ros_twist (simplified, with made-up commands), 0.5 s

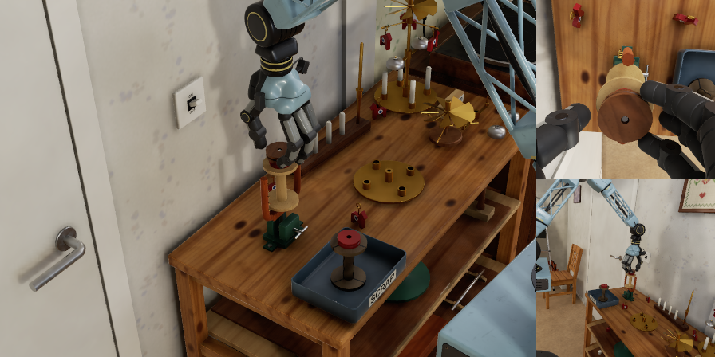R 700 -1 228, 0 0 -100, -99 -12 0, 70, tips 0 -48 175, 30 22 176, 0 45 178, -30 25 176. Camera -301 1046 1223, 57 -57 -59, -73 -68 -4

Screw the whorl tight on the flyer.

twist: {linear: {x: 0.000, y: 0.002, z: 0.001}, angular: {x: 0.00, y: 0.00, z: 0.00}}
gripper: {position: 0.069}
thumb: {thumb_x: 0.000, thumb_y: 0.020, thumb_z: 0.003}
index: {index_x: 0.000, index_y: 0.017, index_z: 0.005}
middle: {middle_x: 0.000, middle_y: -0.005, middle_z: 0.000}
ring: {ring_x: 0.000, ring_y: 0.014, ring_z: 0.004}
